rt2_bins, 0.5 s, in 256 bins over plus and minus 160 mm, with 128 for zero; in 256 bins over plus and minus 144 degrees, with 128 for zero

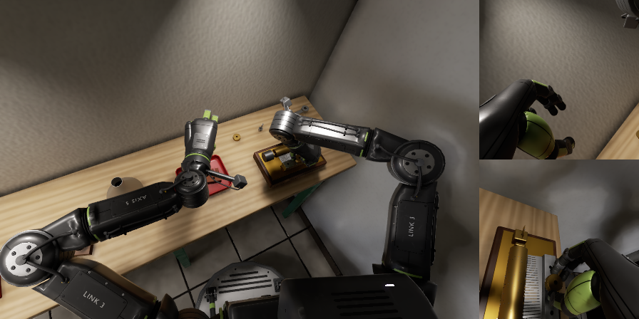R 485 -148 89, 3 -1 -100, -13 -99 0, 20, tips 13 29 124, 24 64 125, 6 63 124, -10 42 56, -22 42 51. L 519 147 212, 64 -9 -76, -75 16 -65, 42, tips 15 -19 124, 24 -75 126, 6 -75 125, -10 -40 66, -22 -39 59. Base. Camera 111 175 799, 47 -15 -87, -12 -99 10

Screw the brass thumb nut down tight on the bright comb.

0 127 128 130 127 129 164 177 124 113 131 129 137 129 128 135 129 128 128 128 128 128 128 128 128 128 128 128 128 143 128 128 128 128 128 128 128 128 128 128 128 128 128 128 128 128 128 128
